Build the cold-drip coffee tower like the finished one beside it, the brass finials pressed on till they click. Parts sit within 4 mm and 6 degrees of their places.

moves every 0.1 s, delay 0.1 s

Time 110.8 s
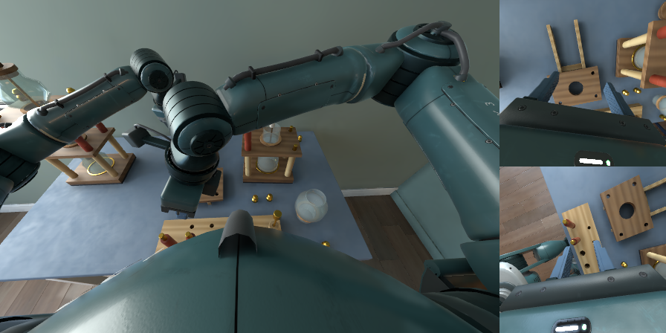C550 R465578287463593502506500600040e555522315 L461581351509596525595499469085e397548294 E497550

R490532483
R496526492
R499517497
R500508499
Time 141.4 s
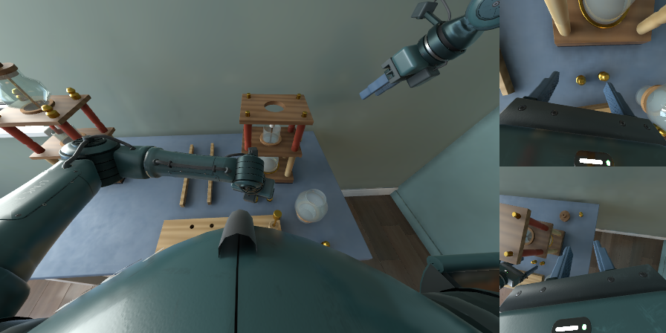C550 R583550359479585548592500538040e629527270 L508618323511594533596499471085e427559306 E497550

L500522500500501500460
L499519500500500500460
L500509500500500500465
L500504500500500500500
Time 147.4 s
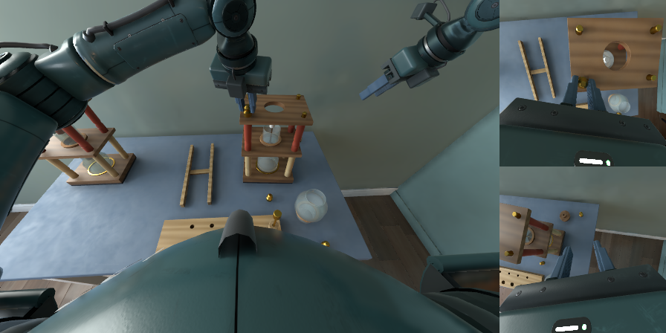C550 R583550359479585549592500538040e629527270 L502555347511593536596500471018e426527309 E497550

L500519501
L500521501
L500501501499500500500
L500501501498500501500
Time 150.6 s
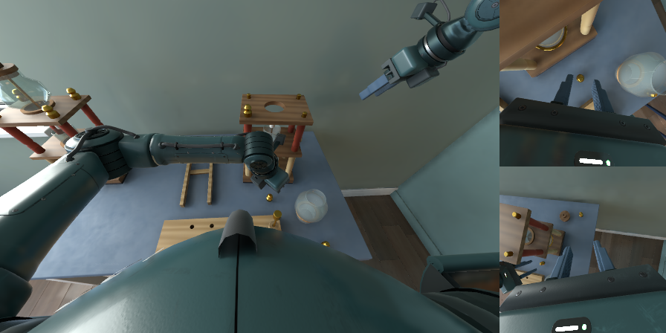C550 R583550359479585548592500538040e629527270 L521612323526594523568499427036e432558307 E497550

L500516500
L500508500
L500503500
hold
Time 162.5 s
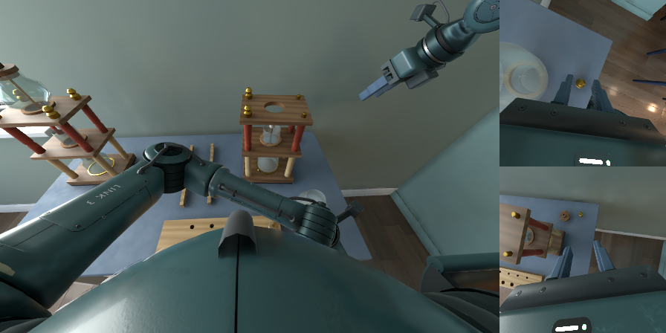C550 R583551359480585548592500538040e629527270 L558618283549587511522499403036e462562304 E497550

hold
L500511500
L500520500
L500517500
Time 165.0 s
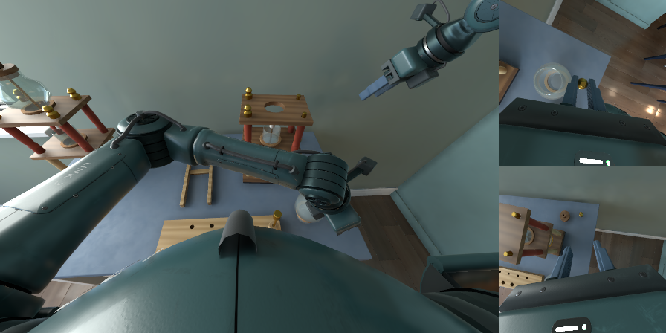C550 R583551359479585548592500538040e629527270 L554590295548587513528500404018e456546310 E497550

L489461537500491500500
L489463538500490500500
L489463540501489500500
L488464540501489500500
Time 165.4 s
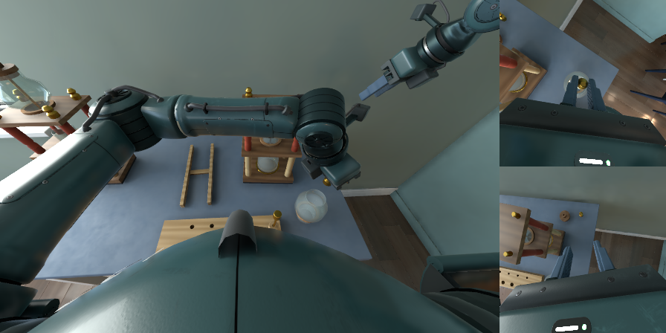C550 R583551359479585548592500538040e629527270 L550573312546587521542500409018e451537311 E497550

L487465539500488500500e492477500
Re500500500 L488465539500488500500
L488464540500488500500e497480499
L487465539501489500500
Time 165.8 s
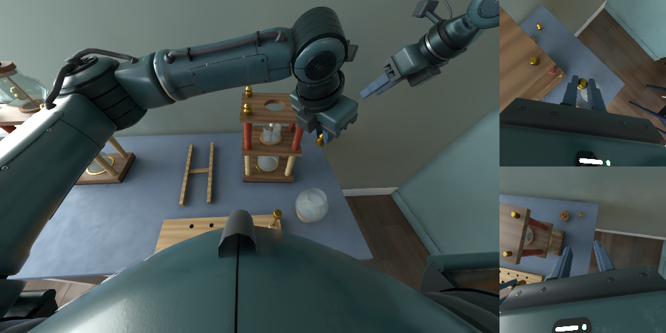C550 R583550359479585549592500538040e629527270 L545557329541587528557499418018e449527311 E497550

L487470536501490500500
L489474532500491500500
L492483524500494500500
L495494515501497500500
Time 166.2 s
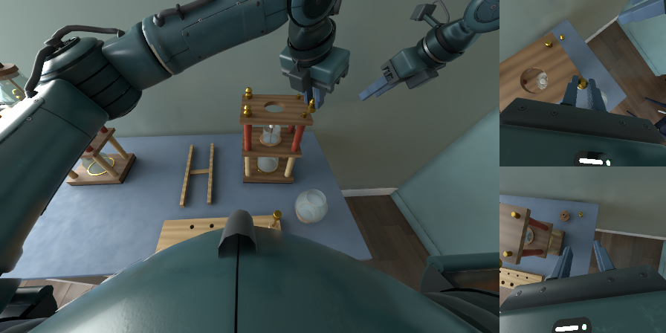C550 R583551359480585548592500538040e629527270 L540546343537587533567499426018e449522310 E497550

L497502508
L499507504500499500500
L500508501
L500507500
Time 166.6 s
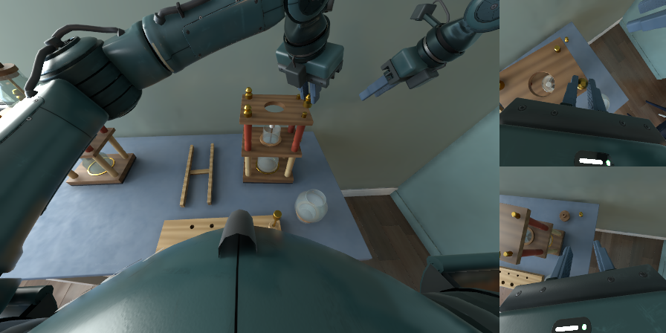C550 R583551359480585548592500538040e629527270 L540548345537587534568500427018e449523310 E497550

L500504500
hold
hold
hold
L500501499500500500490
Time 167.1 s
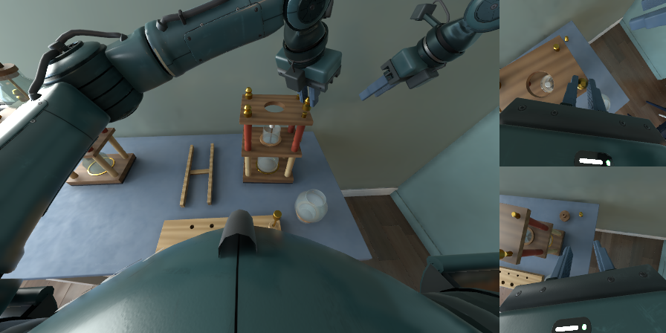C550 R583551359480585548592500538040e629527270 L540549345537586534568500427018e449524311 E497550

L500503499
L499505500
L499506500
L500506500
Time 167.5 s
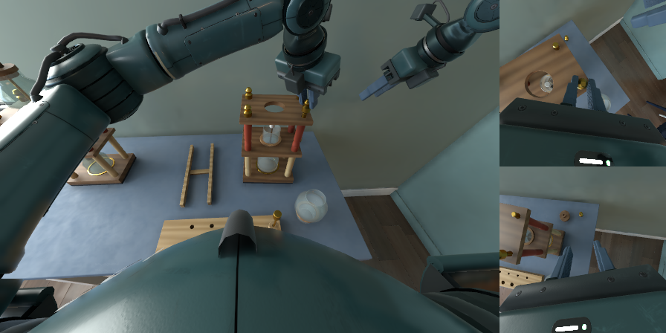C550 R583551359479585548592500538040e629527270 L540551345537586534568500427018e449525311 E497550

L501506500
L500506500
L500505500
L500505500
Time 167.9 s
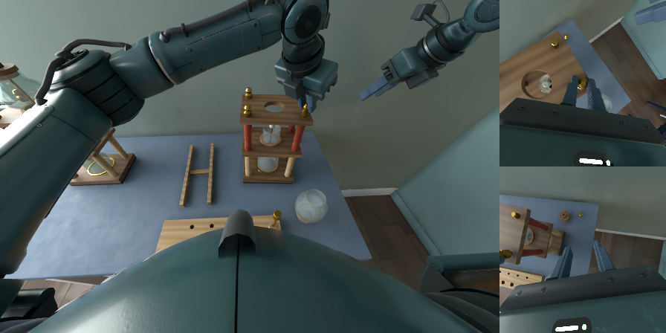C550 R583551359480585548592500538040e629527270 L540553345537586534568500427018e448526311 E497550

L500504500
L500502500
L500500500
hold
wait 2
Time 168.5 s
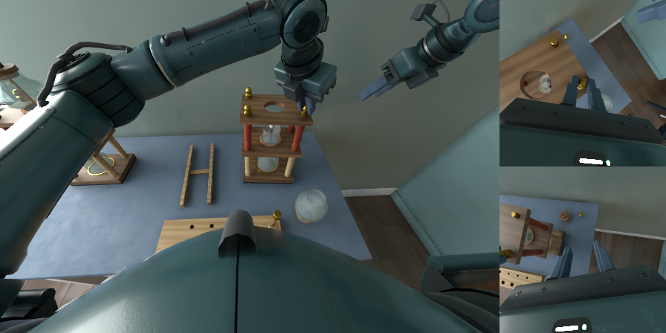C550 R583551359480585548592500538040e629527270 L540554345537586534568500427018e448527311 E497550

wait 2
L500501500
L500503500
L500506500
L500508500
L500510500
L500513500
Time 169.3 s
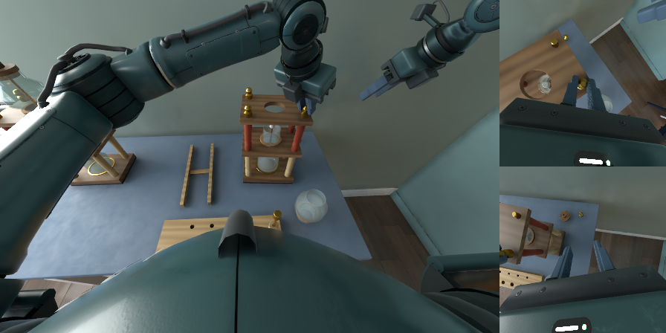C550 R583551359480585548592500538040e629527270 L540554345538586535568500427018e448527311 E497550

L500515500
L500518501
L500519501
L501501501500500500500
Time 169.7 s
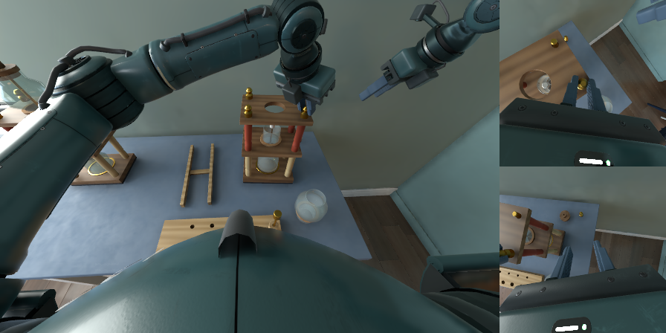C549 R583551359480585549592500538040e629527270 L540555345539585536568500427018e448528312 E497550

L500501501498500501500
hold
hold
hold
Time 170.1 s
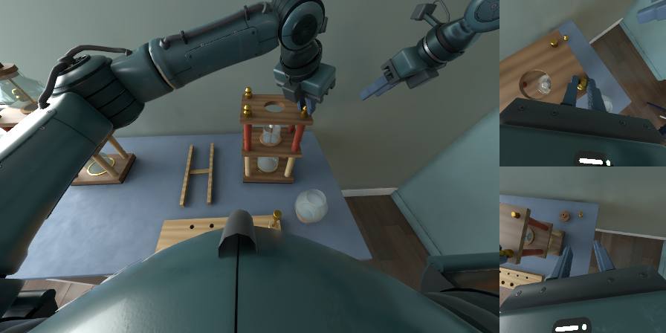C550 R583551359480585548592500538040e629527270 L540554345538586535568499427018e448528311 E497550

hold
L500501500499500501518
L500500500
L500499500
L500496500
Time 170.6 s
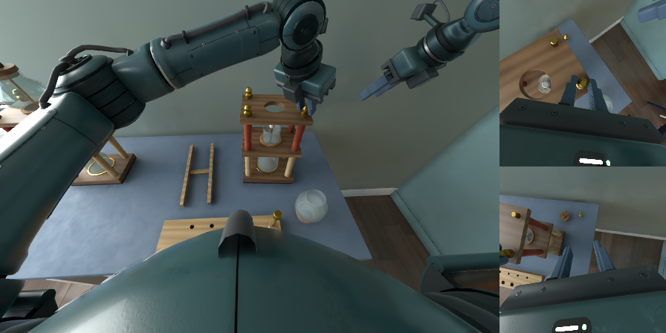C550 R583551359479585548592500538040e629527270 L540555345537586534568499427031e448527311 E497550

L500487499
L499479499
L493480500
L484485500500499500500
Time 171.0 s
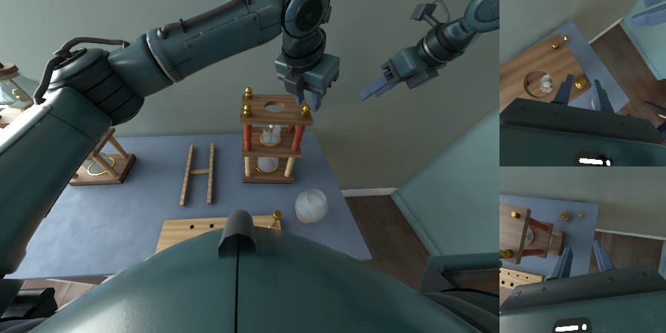C550 R583551359479585548592500538040e629527270 L540549345537586534568499427036e449525311 E497550

L470490498500497500500
L458493497500494500500
L449496497500492500500e457499496
L446498497500491500500e455500493
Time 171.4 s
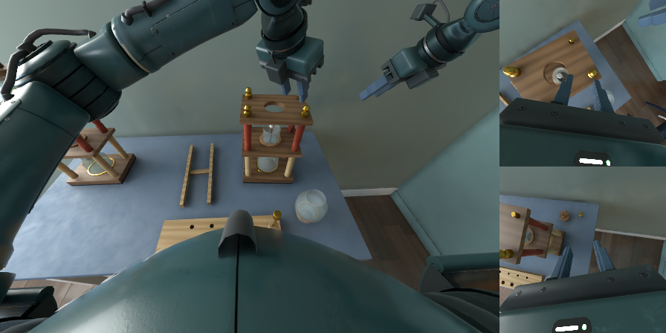C550 R583551359479585548592501538040e629527270 L525544344535586537573500431036e433524310 E497550

L445501497500489501500e455502490
L444503497499488501500e455504487
L444505497499488500500e456505484
L444506498500488500500
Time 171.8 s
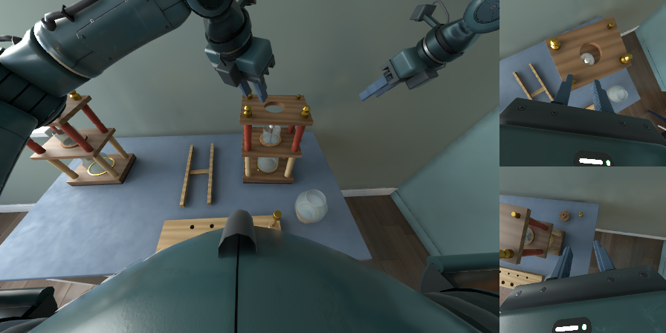C550 R583551359479585548592501538040e629527270 L500545343529586542583500444036e413525305 E497550

L444508498500488500500
R500500500 L445509498499487501500
L448509498499488501500
L453510498500490500500
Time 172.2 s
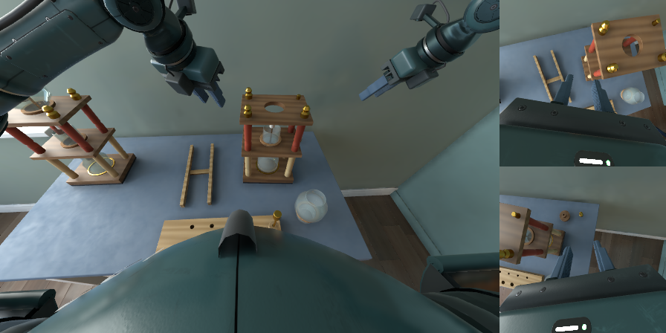C550 R583551359479585548592501538040e629527270 L476548343520586546592500461036e396529295 E497550

L462509499500493500500
L474506499500496500500
L487503500
L496501500
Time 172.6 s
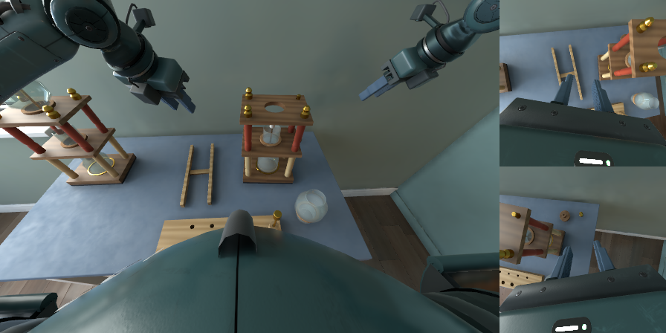C550 R583551359479585548592501538040e629527270 L463551342517586548595499469036e389532289 E497550

hold
hold
R500502500 L500502500
R500507500e500507500 L500507500e500504500
R500515500e500515500 L500515500e500511500
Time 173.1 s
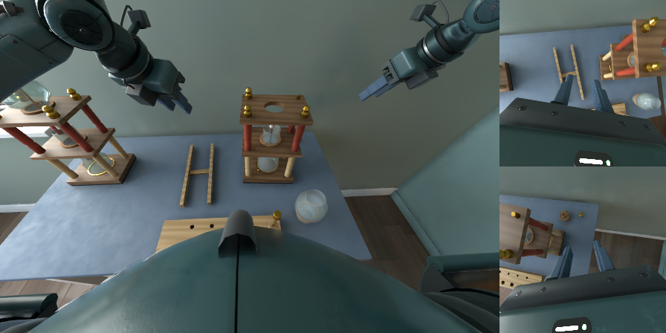C550 R583551359480585548592500538040e629528270 L461552342516586548595499469036e388533288 E497550

R500522500e500519499 L500522500e500518500
R500525500e500522499 L500525500e500522500
R500523500e500523500 L500524500e500523500
R500522500e500522500 L500522500e501522501
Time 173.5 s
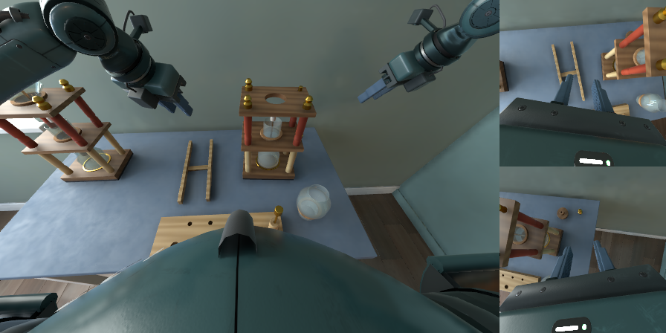C550 R583552359480585548592500538040e629527269 L461553342516586548595499469036e388532287 E497550

R500520500e500520500 L500520500e501520501
R500518500e500519500 L500518500e501518501
R500517500e500518500 L500517500e501517501
R500517500e500517500 L500517500e501517501
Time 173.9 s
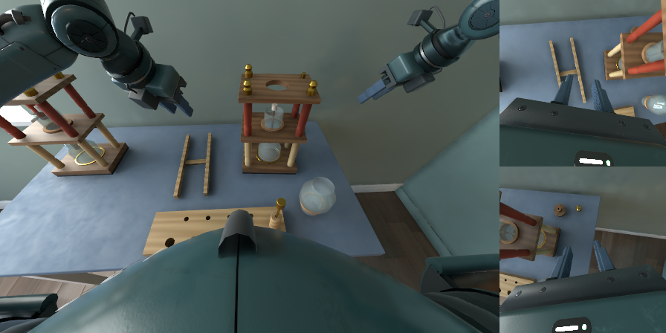C550 R583553359480585548592500538040e629529269 L462553342516586548595499469036e388533287 E497550

R500516500e500516500 L500516500e501516500
R500514500e499516501 L500514500e501515501
R500509500e499513501 L500509500e501511501
L500503500e500505500
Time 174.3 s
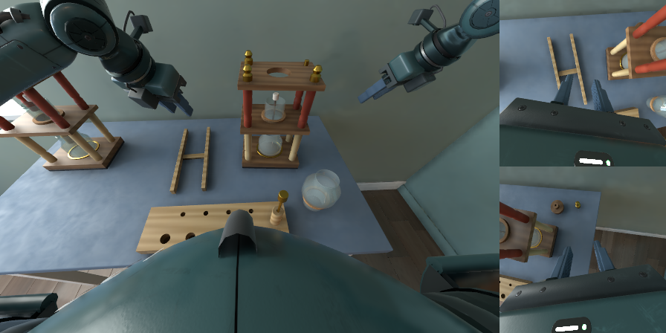C550 R583552359480585548592500538040e629527269 L462553342516586548595499469036e388532287 E497550

hold
R500500500
hold
hold
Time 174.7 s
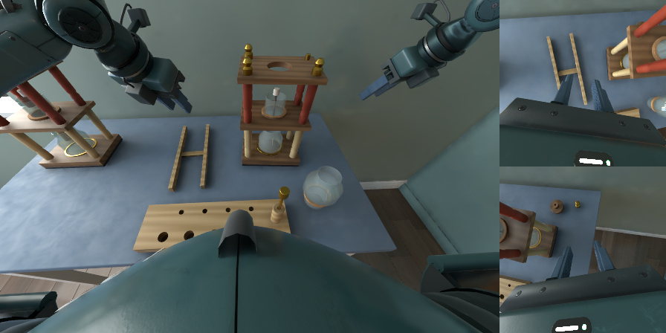C550 R583551359479585548592500538040e629527270 L462551342516586548595499469036e388531288 E497550

R497504509499502499496
R493509519497504499500
R489514530495507498500
R486518537495508498500
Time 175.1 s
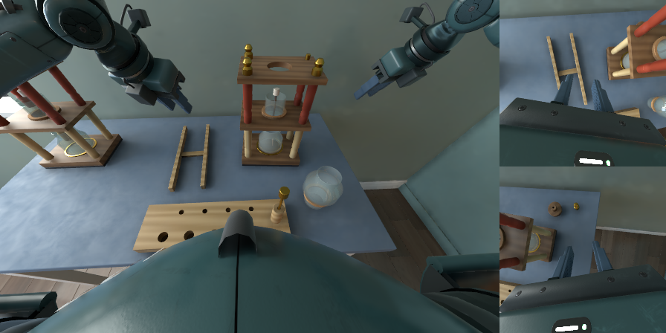C550 R580554367483587546594501533036e624526278 L461551342516586548595499469036e388531288 E497550

R483521541495508498500
R482523543495508498500
R481525542496507499500e463499537
R480528540497507499500
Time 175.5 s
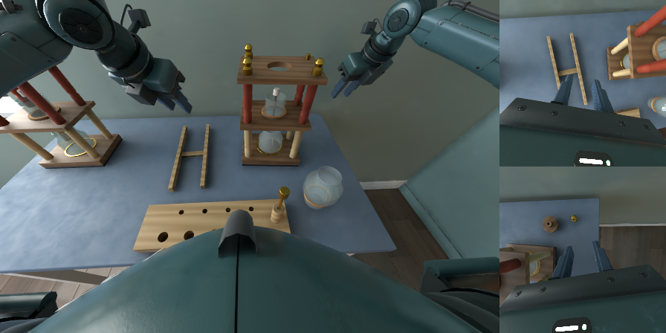C550 R572564385490591540598501522036e610525296 L462551342516586548595499469036e388531288 E497550

R480531538497506499500
R481535535497505499500
R484538529499504499500
R487540522500503500500
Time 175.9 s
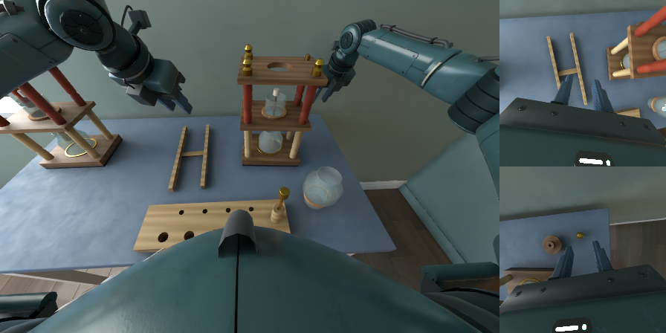C550 R564580400494593536599501514036e591531308 L462552342516586548595499469036e388531287 E497550

R492535514500501500500
R496528507
R499517502
R500509501
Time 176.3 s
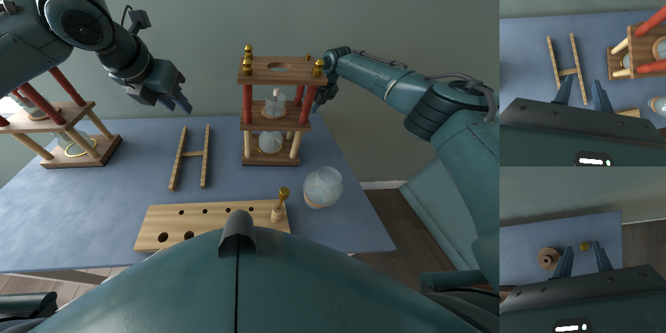C550 R562592403494593535599501513036e585537311 L462552342516586548595499469036e388531287 E497550

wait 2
R500500500
hold
R500502500
R500511499
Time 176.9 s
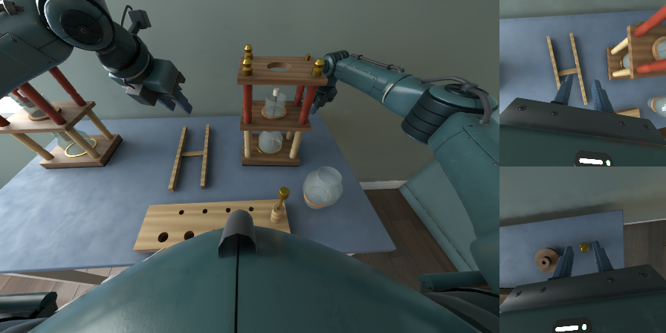C550 R562593403494593536599501513036e585538311 L462552342516586548595499469036e388531288 E497550

R500520499
R501519500
R500510500
hold
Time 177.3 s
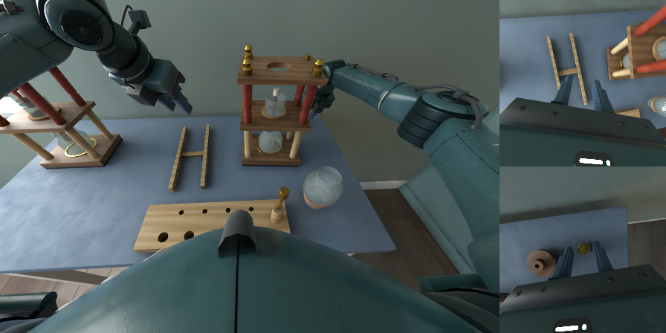C550 R562600403495593535599501513036e584541311 L461552342516586548595499469036e388531287 E497550

R500501500
hold
hold
R499500500500500500477
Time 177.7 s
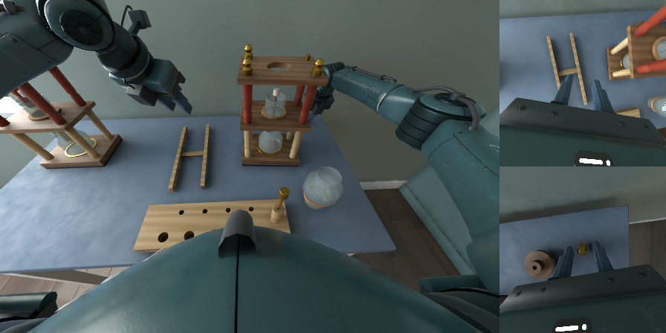C550 R562600403494593536599501513036e584542311 L461552342516586548595499469036e388531288 E497550

hold
R500499500
hold
hold
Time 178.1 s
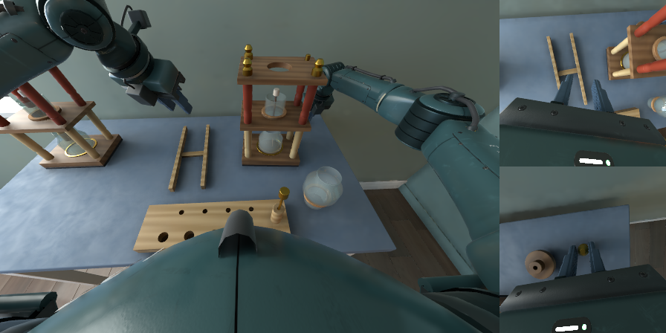C550 R562600403495593535599501513018e584541311 L462552342516586548595499469036e388531288 E497550

hold
R500498500
R500490500
R500480500e502486501
R500468499
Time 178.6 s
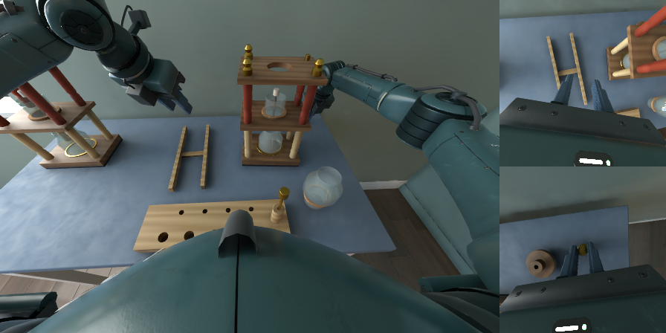C550 R562597403494593536599501513018e584539311 L462552342516586548595499469036e388531287 E497550

R500459499
R499452497500499500500
R498448496
R496447494500498500500
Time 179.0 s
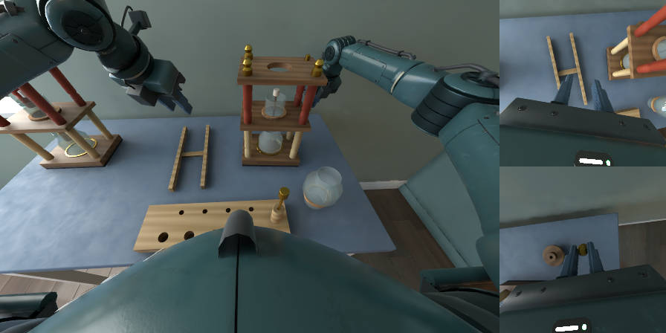C550 R562579402494593536599501514018e586530310 L462552342516586548595499469036e388531287 E497550

R494447491500497500500
R492448488500495500500e502473495
R490449485499494500500
R486453481499493500500
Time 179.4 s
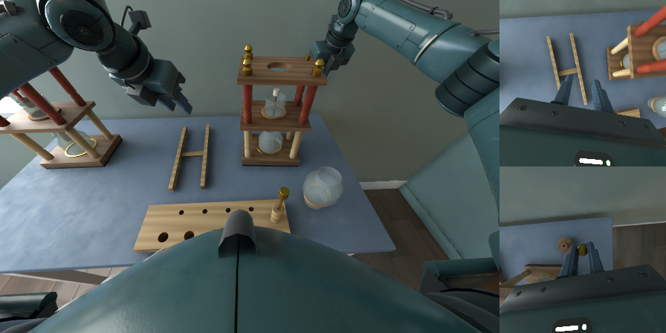C550 R559558399492593536598501519018e587521309 L461552342516586548595499469036e388531287 E497550

R481455477500491500500
R479458474500489500500
R477460471500489500500
R476463469500489500500e504481492
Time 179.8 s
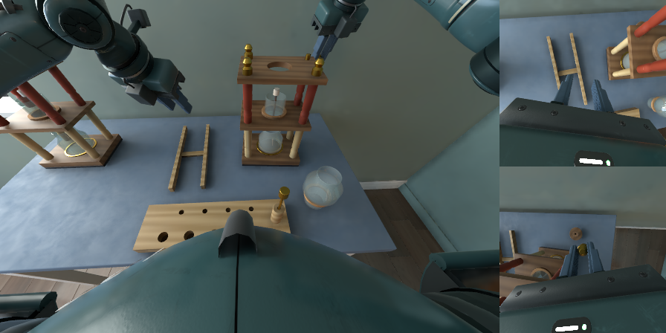C550 R550536388487593534594501534018e589510305 L461551342516586548595499469036e388531288 E497550

R477465469499490500500e502481491
R480471471499493500500
R484478475500495500500
R490489483500497501500
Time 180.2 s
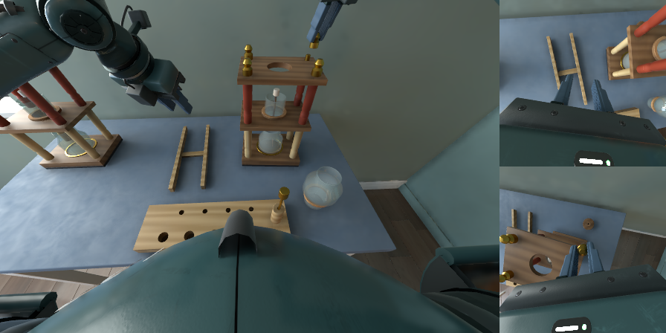C550 R540522375483593532589501546018e590504302 L462552342516586548595499469036e388531288 E497550

R495498490
R498506495
R499509499
R499508500
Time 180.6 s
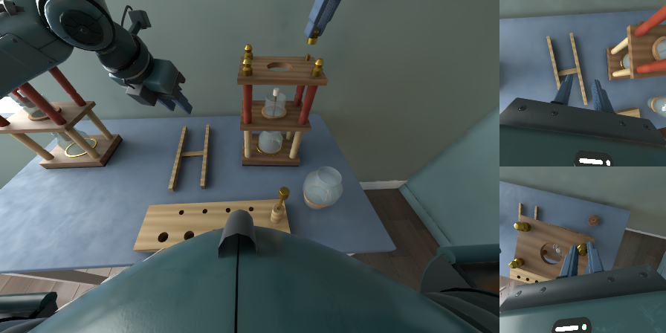C550 R538522370482593532588501547018e592505302 L462552342516586548595499469036e388531288 E497550

R500505500
hold
hold
hold
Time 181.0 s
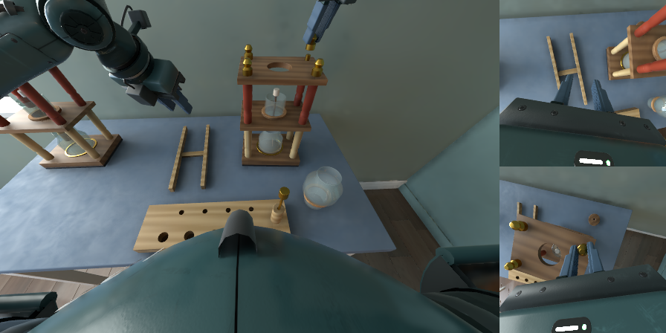C550 R538524370482593532588502547018e592506302 L461552342516586548595499469036e388531288 E497550

R500501501500500500490
R500503501
R500505501
R500506500
R500506500
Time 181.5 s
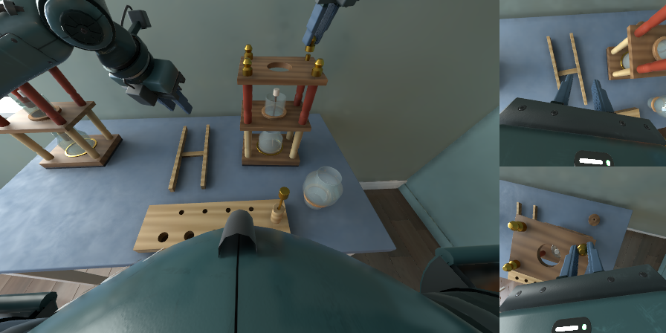C550 R538525371481593532588502547018e593506302 L462552342516586548595499469036e388531287 E497550

R500506500
R500506500
R500506500
R500505500
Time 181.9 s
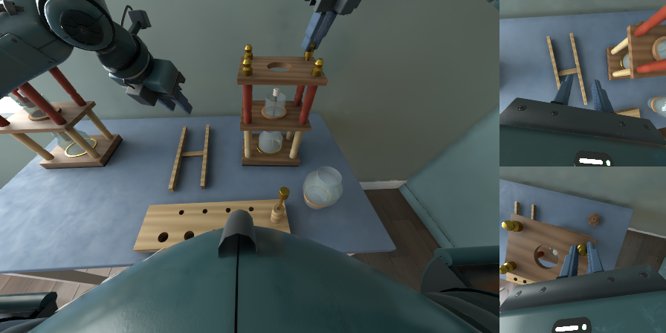C550 R538528371482593532588502547018e594508302 L462552342516586548595499469036e388531287 E497550

R500504500
hold
hold
R500502500
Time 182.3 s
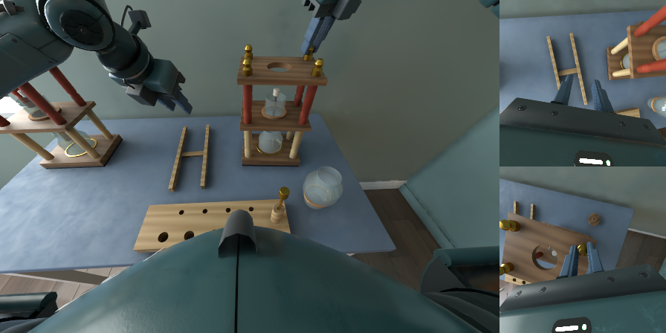C550 R538529371481593532588501547018e594509302 L462552342516586548595499469036e388531288 E497550

R500505500
R500507500
R500510500
R500512500
R500515501
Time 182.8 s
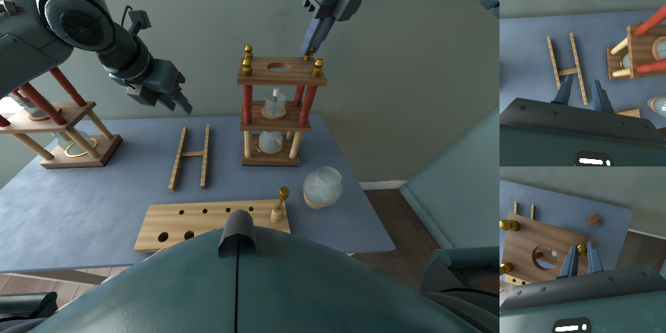C550 R538529371481592533588501547018e595509302 L462552342516586548595499469036e388531288 E497550

R500517501
R500519501
R500521501
R500501502500500500500
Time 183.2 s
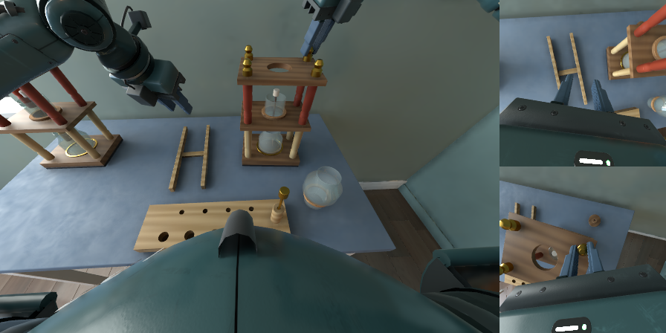C549 R538529371481592534588501547018e596510302 L462552342516586549595499469036e388531288 E497550

R501501502498500499500
hold
hold
hold
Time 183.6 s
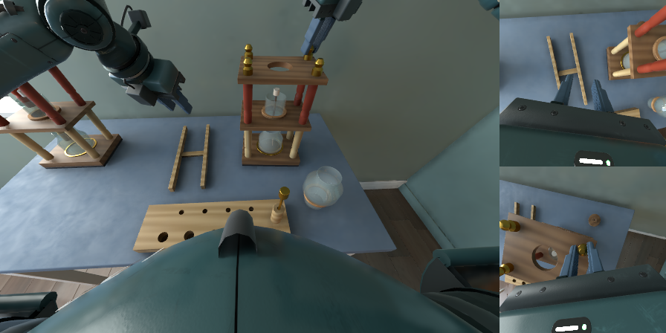C550 R538529371481592533588501547018e595509302 L461551342516586548595499469036e388531288 E497550

hold
R500501500498499499540
R500500500498499499540
R500499500499500499540
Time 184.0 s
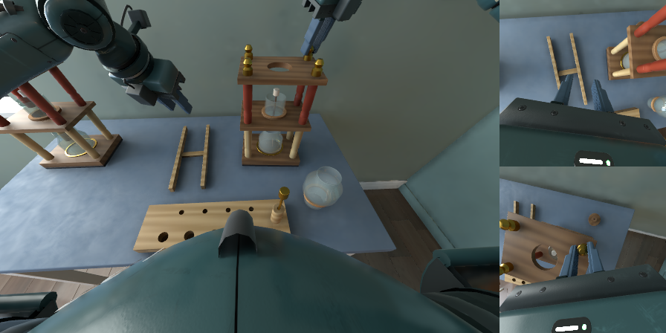C550 R538529371481593531588502548023e595509302 L462551342516586548595499469036e388531288 E497550

R500496500500500500540
R500487500501500500538
R500479499
R500479493500497500500
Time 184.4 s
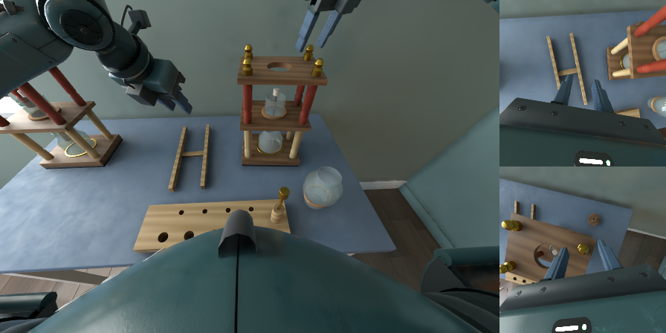C550 R538524371482593532588501548063e593507302 L462552342516586548595499469036e388531288 E497550

R500485486500494500500
R503492473500490500500
R505496462500486500500e526502485
R507502455500483500500
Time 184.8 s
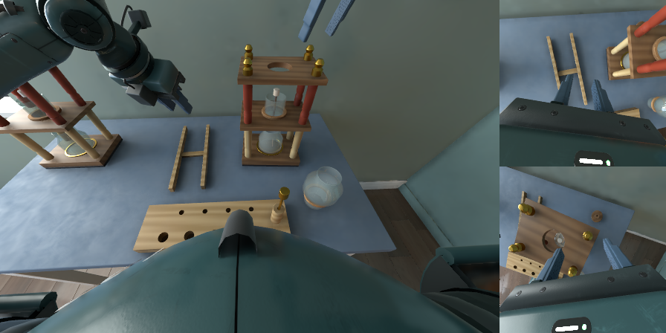C550 R539520360477593529580501560074e599506298 L462552342516586548595499469036e388531287 E497550

R508507453499481500500
R508512455499481500500
R508515456499481500500
R508519458499481500500
